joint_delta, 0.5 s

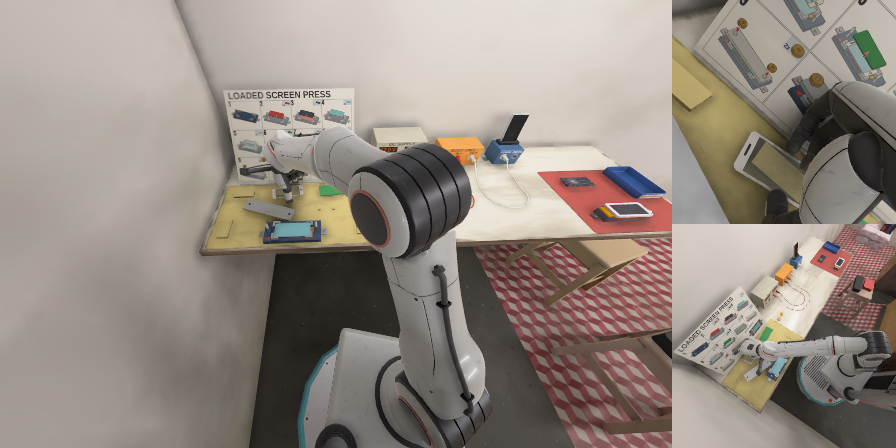R joints -43 26 91 -34 34 29, 594 465 7, 1 0 -100, 92 40 1, 30, tips 22 31 157, 23 102 159, 9 61 106, -14 58 93, -30 56 84. Torso joints 388. Base. Camera 16 172 588, 62 11 -78, 18 -98 0

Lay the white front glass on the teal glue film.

R499499504498497504497t501500500i500499498m500500500r500500500l500500500 B500500500
